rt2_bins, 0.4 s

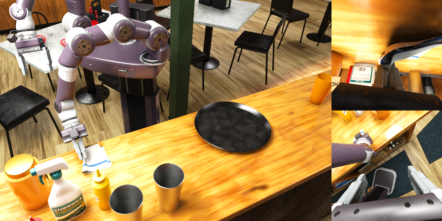R 341 -215 1262, 30 26 -92, 37 -92 -14, 94. L 498 38 998, 49 55 -68, -69 72 8, 7. Camera 1067 582 1802, -74 -25 -62, -32 95 0

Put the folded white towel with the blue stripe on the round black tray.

0 128 128 128 128 128 128 0 120 153 185 122 123 131 243
